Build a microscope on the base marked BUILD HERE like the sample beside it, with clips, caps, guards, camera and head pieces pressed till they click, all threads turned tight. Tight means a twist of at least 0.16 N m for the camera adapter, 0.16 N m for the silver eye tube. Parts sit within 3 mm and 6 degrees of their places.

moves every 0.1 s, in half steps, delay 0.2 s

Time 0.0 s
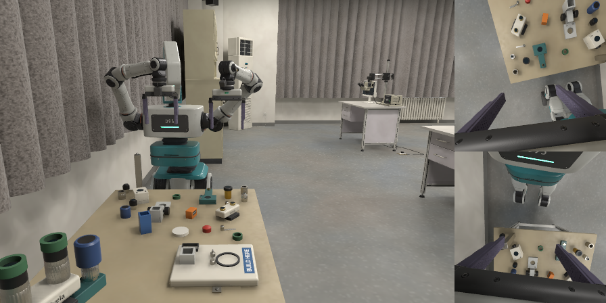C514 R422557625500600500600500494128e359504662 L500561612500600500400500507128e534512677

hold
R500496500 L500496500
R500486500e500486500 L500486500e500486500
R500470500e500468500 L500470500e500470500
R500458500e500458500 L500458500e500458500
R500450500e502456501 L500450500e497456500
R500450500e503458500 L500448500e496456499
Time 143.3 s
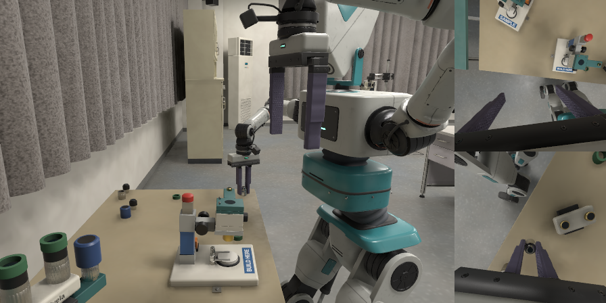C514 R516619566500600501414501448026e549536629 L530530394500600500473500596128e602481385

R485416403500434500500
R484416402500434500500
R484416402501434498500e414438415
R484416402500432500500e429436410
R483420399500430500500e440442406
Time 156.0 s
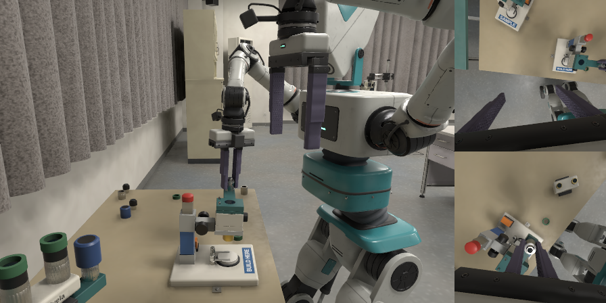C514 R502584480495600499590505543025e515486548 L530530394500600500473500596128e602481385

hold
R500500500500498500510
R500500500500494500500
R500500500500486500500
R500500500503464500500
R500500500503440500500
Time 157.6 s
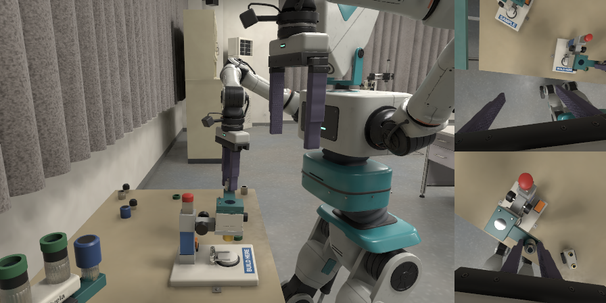C514 R502584480496600500437498578035e506501553 L530530394500600500473500596128e602481385

R500502500507388501500e493518499
R500500500506388502500
R501500498506388499500 L500500500
R500500500506390499500
R500502500506390499500
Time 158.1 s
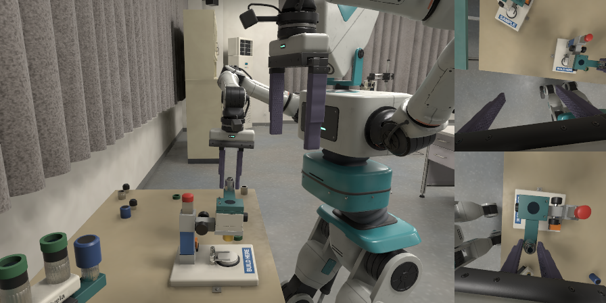C514 R502584480495600500402495483035e503507554 L530530394500600500473500596128e602481385

R500500500506388499500e494514501
R500500500506388499500
R500500500504390501500
R500500500504390501500
R500500500507388501500e497510500
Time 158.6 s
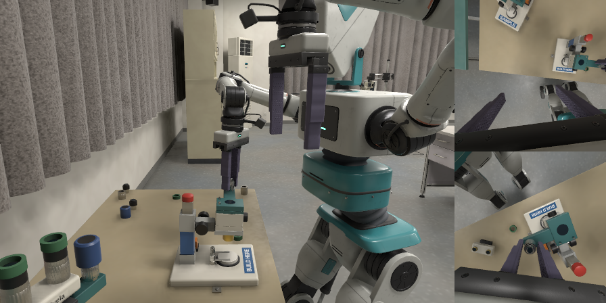C514 R502584480495600500457498410035e501511554 L530530394500600500473500596128e602481385

R500500500507388501500
R500500500507390501500
R500500500506392499500
R500500500504398501500
R500500500503426500500e499504502
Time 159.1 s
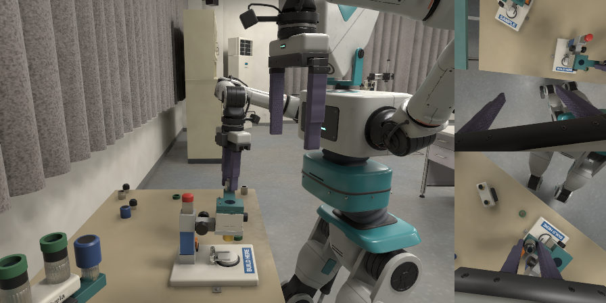C514 R502584480495600500566504425035e500516554 L530530394500600500473500596128e602481385

R502500501503456500500
R500500500502480501500
hold
hold
R500500500500506500465
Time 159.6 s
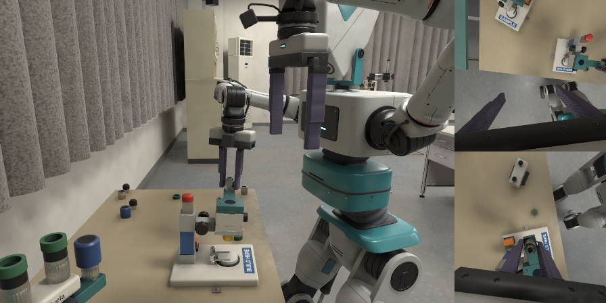C514 R502584480495600500594505465035e500517555 L530530394500600500473500596128e602481385

R500500500500514500500
R500500500498536499500
R500500500496560499500
R500500500494584501500
R500500500494600501500e504484498
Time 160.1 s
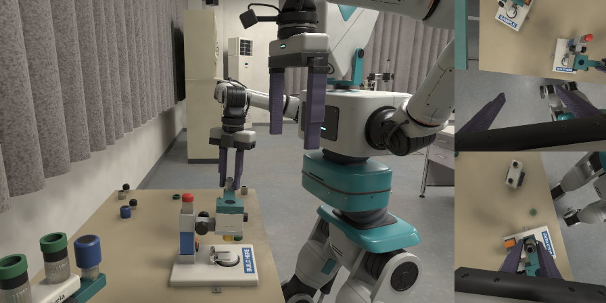C514 R502584480495600500585504447026e500516555 L530530394500600500473500596128e602481385

R500500500494608501500
R500500500494610501500
R500500500494612501500
R500500500494612501500e507480498
R500500500496612499500
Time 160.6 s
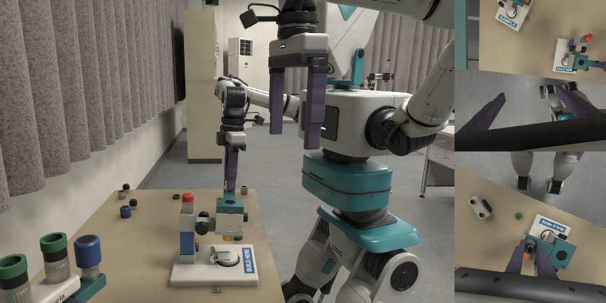C514 R502584480495600500504500400025e501513554 L530530394500600500473500596128e602481385

R500500500496612499500
R500500500494610501500
R500500500494610501500e508478496
R500500500496612499500
R500500500496612499500
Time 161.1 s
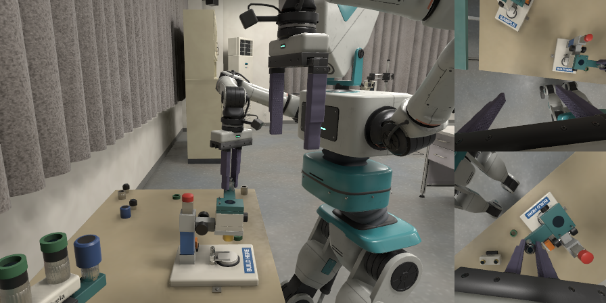C514 R502584479495600500415496448025e503508554 L530530394500600500473500596128e602481385

R500500500496612499500
R500500500496612499500e511476496
R500502500496612499500
R500502500496612499500
R500500500494610501500
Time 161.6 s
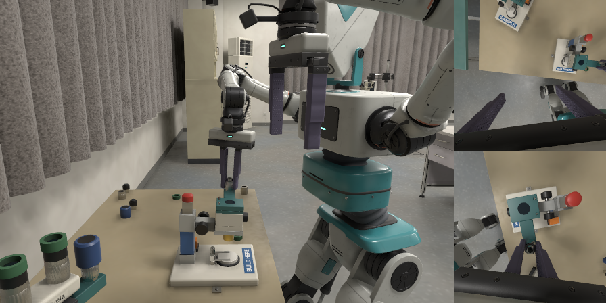C514 R502584479495600500413496550025e505502553 L530530394500600500473500596128e602481385

R500500500494610501500e514472496
R500500500494612498500
R500500500494612498500
R500500500494612501500
R500500500494610501500e522468489
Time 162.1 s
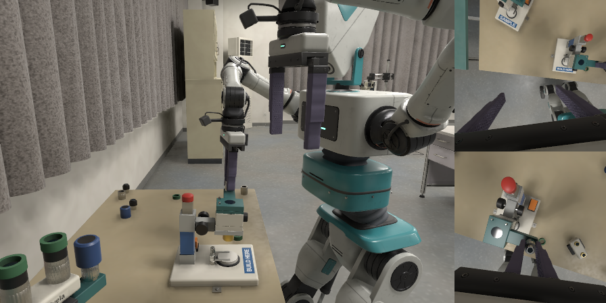C514 R502584480495600499501501600025e509495552 L530530394500600500473500596128e602481385

R500500500496608499500
R500500500496602499500
R500500500496574499500
R500500500497542500500
R500500500499520502500
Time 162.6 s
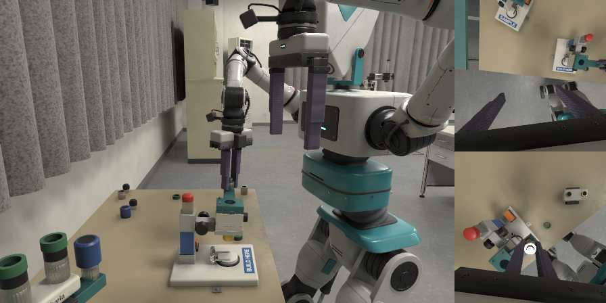C514 R502584480495600499584504554025e514488549 L530530394500600500473500596128e602481385

R500500500500506500500
hold
hold
R500500500500494500510
R500500500500486500500
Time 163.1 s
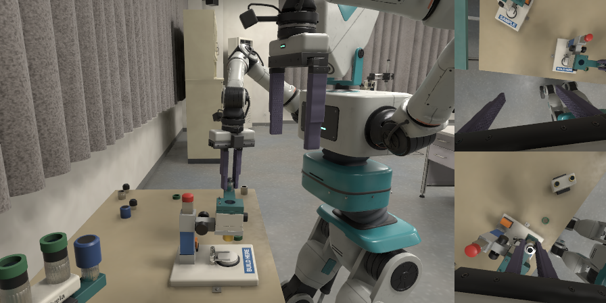C514 R502584480495600499591505542025e514487548 L530530394500600500473500596128e602481385

R500500500502468501500
R500500500503446500500
R500500500503424500500
R500500500504408501500
R500500500506398499500
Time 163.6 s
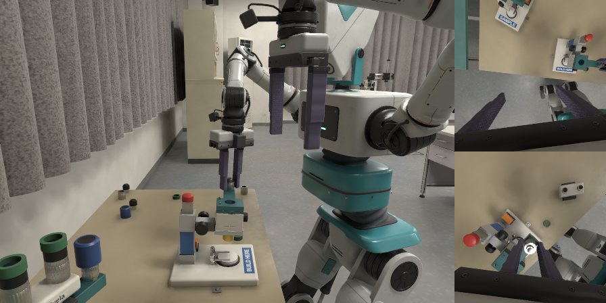C514 R502584479495600499572504569035e512491550 L530530394500600500473500596128e602481385

R500500500506394499500
R500500500504394501500e488520508
R500500500504394501500
R500500500504394501500
R500502500506396499500
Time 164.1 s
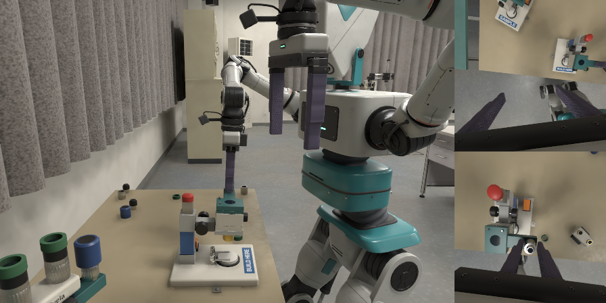C514 R502584480495600499483500599035e507498553 L530530394500600500473500596128e602481385

R500502500506394499500
R500500500504394501500
R500500500504394501500e493514502
R500500500504394501500
R500500500507394501500
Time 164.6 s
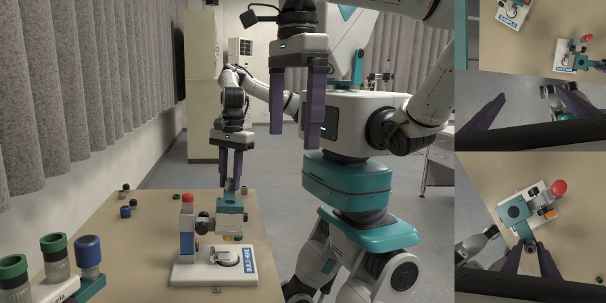C514 R502584480496600500408496538035e504504554 L530530394500600500473500596128e602481385

R500500500507394501500
R500500500506398499500
R500500500503406500500
R500500500503432500500
R500500500503462500500e501498498
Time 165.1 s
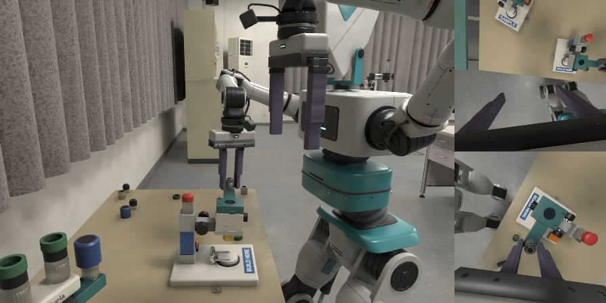C514 R502584480495600500413496451035e502509554 L530530394500600500473500596128e602481385

R500500500502482501500
R500500500
hold
hold
R500500500500506500465
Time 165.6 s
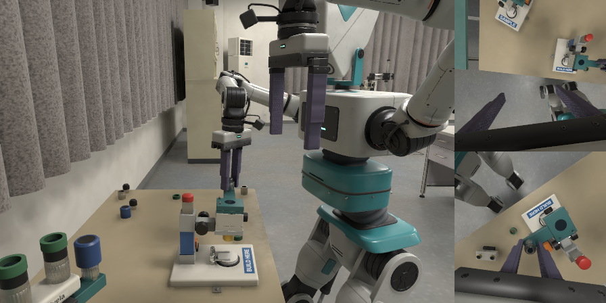C514 R502584480495600500436497424035e502509554 L530530394500600500473500596128e602481385

R500500500498516499500
R500500500498538499500
R500500500497562500500
R501500498496586499500
R500500500494602501500
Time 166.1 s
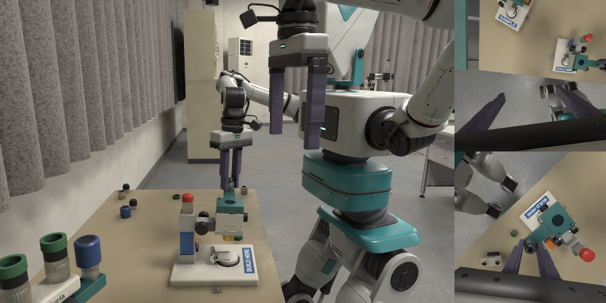C514 R502584480495600500417496445025e502509554 L530530394500600500473500596128e602481385

R500500500494610501500e510476498
R500500500494614501500
R500500500494614501500
R500500500494614501500
R500500500494614501500
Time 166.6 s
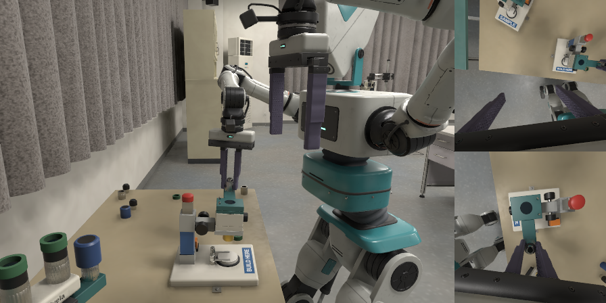C514 R502584480496600500410496544025e504503554 L530530394500600500473500596128e602481385

R500500500494612501500e514472496
R500500500494612501500
R500500500496614499500
R500500500496614499500
R499500502494614501500e520468488
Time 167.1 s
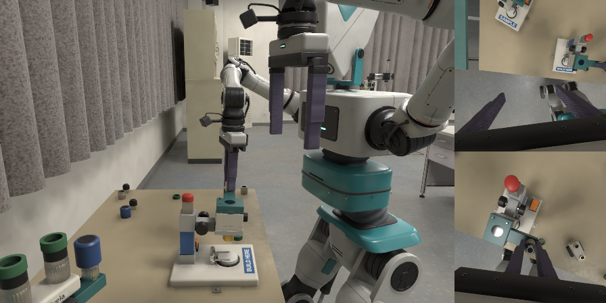C514 R502584480496600499496501600025e508497552 L530530394500600500473500596128e602481385

R499500502494610501500
R500500500496606499500
R500500500497590500500
R499500502497570500500
R500500500497544500500
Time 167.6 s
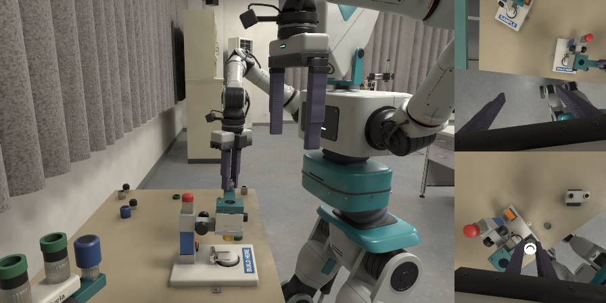C514 R502584479495600499577504564025e512491550 L530530394500600500473500596128e602481385

R500500500498524499500
hold
hold
R499500502499504502540
hold
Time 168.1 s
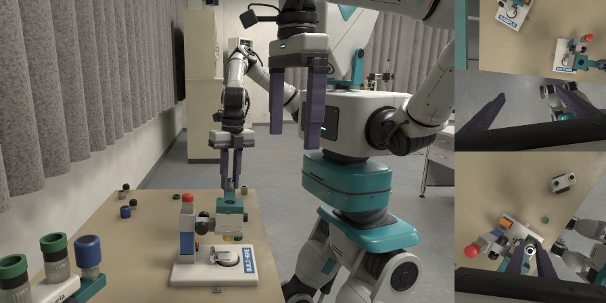C514 R502584480495600499591504541025e514488549 L530530394500600500473500596128e602481385

hold
hold
hold
hold
R500498500
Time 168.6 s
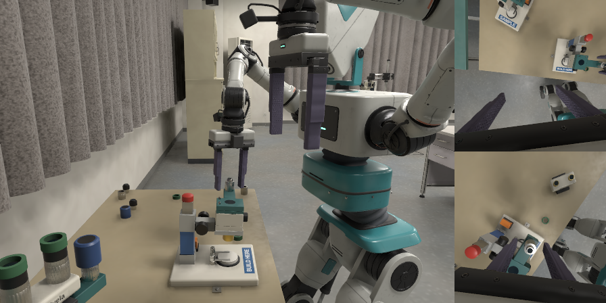C514 R502584480495600499591505540065e514488549 L530530394500600500473500596128e602481385

R495488503500496500500
R488478511501488498500
R472478531501468498500
R455482553500448500500
R448494574501430498500
R449506585501418498500
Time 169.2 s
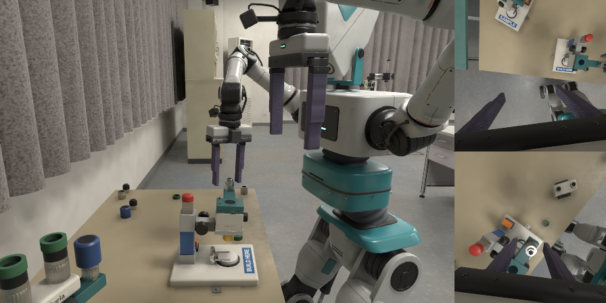C514 R497580485495600499583505555065e512490558 L530530394500600500473500596128e602481385

R459526590501414498500e489542586
R472546593503412500500e496544582
R489568591503412500500e498550576
R500582590503414500500
R514584588503416500500
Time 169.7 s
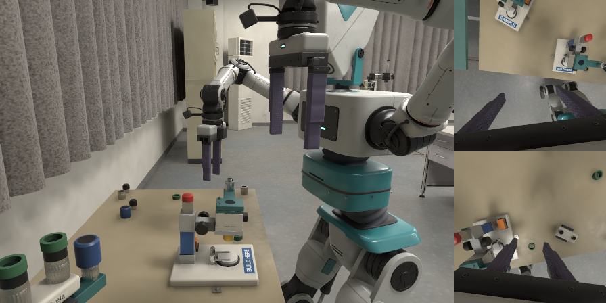C514 R487587509499600497520503598065e510502582 L530530394500600500473500596128e602481385

R525584587503418500500
R536582586503420500500e524564576
R544578582502426501500e532568575
R543564568502438501500e534562563
R538548551502452501500e532550549
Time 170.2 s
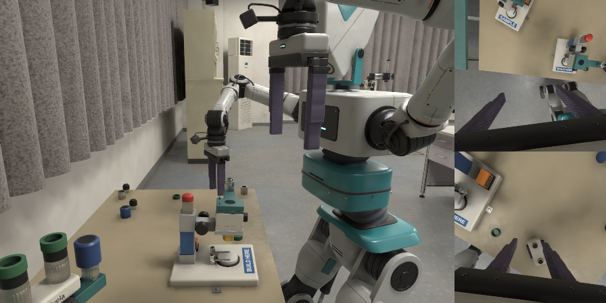C514 R493610533501600499445501583065e516519603 L530530394500600500473500596128e602481385

R525528530502470501500e522532530
R512514514503486500500e510520516
R503504505
hold
hold
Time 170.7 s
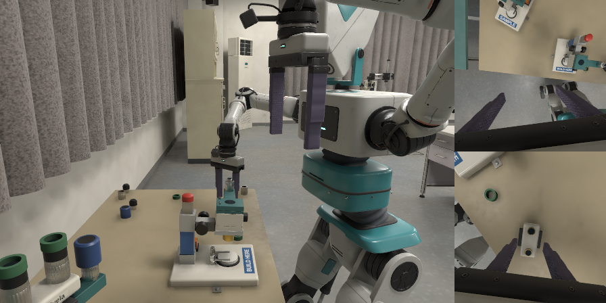C514 R500620543500600500421500561065e521528611 L530530394500600500473500596128e602481385

hold
R502514501
R502530501
R502548501
R502558501
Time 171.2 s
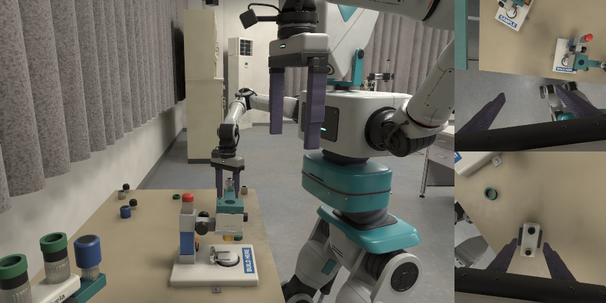C514 R501622543500600500421500562065e520529610 L530530394500600500473500596128e602481385

R500546500
R500526500
R500510500
hold
hold
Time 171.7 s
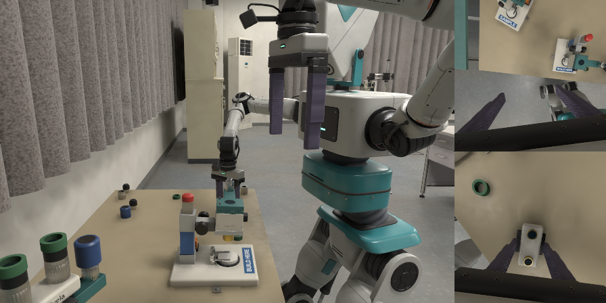C514 R501632543500600501421500562065e518532608 L530530394500600500473500596128e602481385

R500500500497500500460
R500500500499500502460
R500500500500500500460
hold
R500500500500500500460
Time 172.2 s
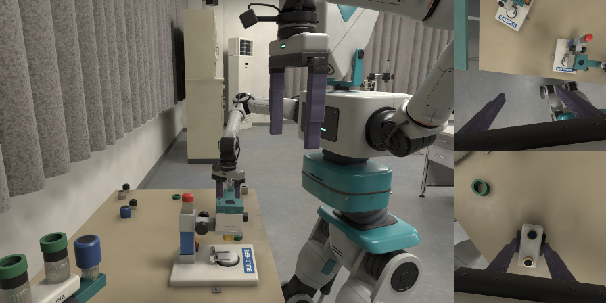C514 R501633543500600500421500562061e518533609 L530530394500600500473500596128e602481385

R500500500500500500490
R500500500500500500490
R500500500500500500490
R500498500
R500488500
R500472500
R498440499e511472509
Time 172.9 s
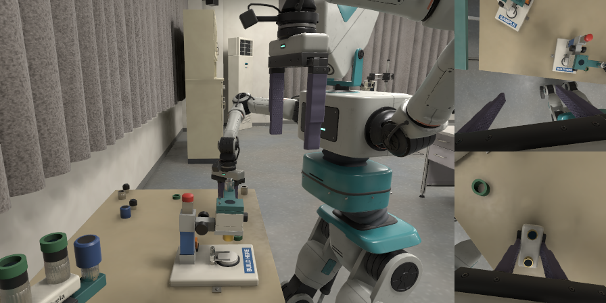C514 R501632543500600500421500562047e518532609 L530530394500600500473500596128e602481385

R500408497
R500390484500496500500
R501388467503492500500
R500392439503488500500
R502398414502482501500e457440432
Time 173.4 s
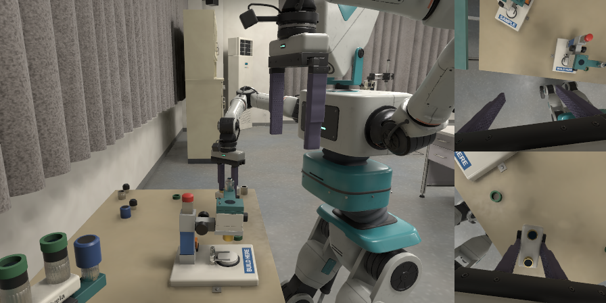C514 R501608540500600500420500559047e521524610 L530530395500600500473500596128e602481385

R502404402502478501500e456436418
R503410397500476500500e462440410
R503412397499478502500e470444407
R502410396500478503500e478446406
R503412394499476502500e485452401
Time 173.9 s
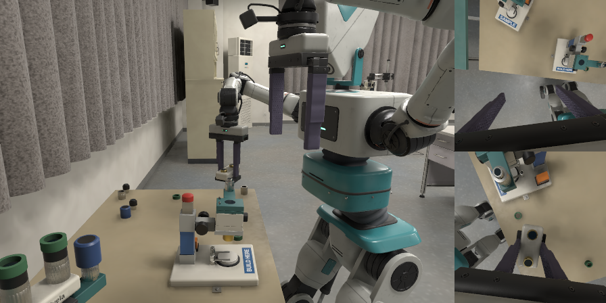C514 R501584516499600501410499544047e511510592 L530530394500600500473500596128e602481385

R502418392499476502500
R500438385499474502500
R503466379500472503500
R504510377500474503500
R501544380497474503500
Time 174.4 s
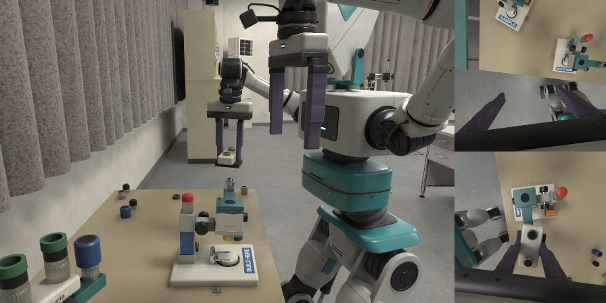C514 R502564486498600502402498522047e507498563 L530530394500600500473500596128e602481385

R500562398497478503500
R500560420497482503500
R498542452499490502500e506518454
R498522478499496502500
hold
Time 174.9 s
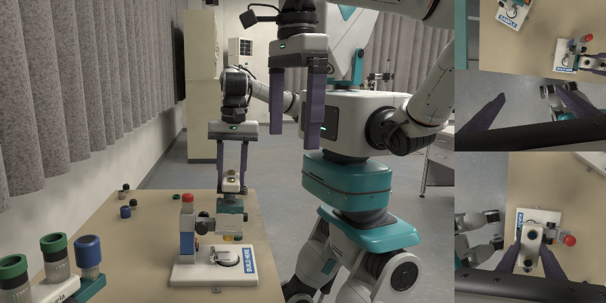C514 R503576458496600501400496501047e508506532 L530530394500600500473500596128e602481385

hold
hold
hold
R500500500
R499502502500498500500
R499506502
